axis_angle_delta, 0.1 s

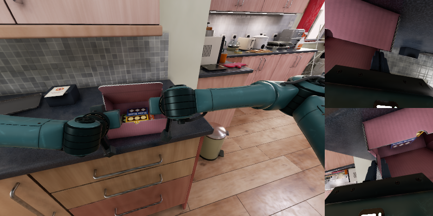R 499 -94 106, 83 0 -56, 2 100 3, 14. L 513 105 90, 92 1 -39, -2 100 -3, 2. Base. Camera 116 -17 356, 82 -16 -55, -19 -98 0

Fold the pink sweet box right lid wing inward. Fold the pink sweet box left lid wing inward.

right position: -0.2 0.0 0.3; rotation: -0.27 0.96 0.00 1.1
left position: 0.0 0.0 -0.1; rotation: 0.45 -0.64 0.62 0.3; gripper: 0.0
base: 0.0 0.0 0.0
